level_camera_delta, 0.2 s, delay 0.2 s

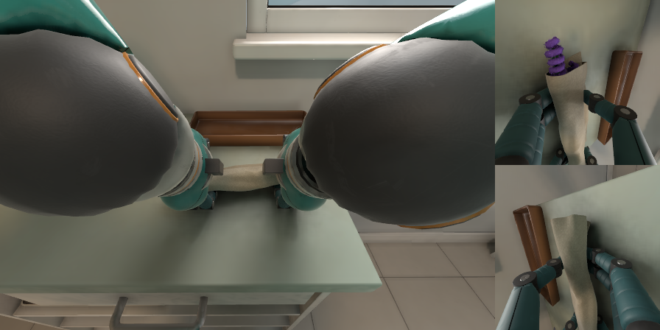R 65 222 221, 1 76 65, -1 65 -76, 16, tips 0 -21 146, 12 11 147, -12 13 146. L -70 224 220, 0 77 64, 1 -64 77, 8, tips 0 12 144, 12 -13 146, -12 -12 146. Base. Head 0 42. Camera 1049, 0 67 74, 100 0 0

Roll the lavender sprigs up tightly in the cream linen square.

R500498492477500501513t500497500i500512499m500509500 L500498492478500500519t500509502i500492501m500492501 B500500500
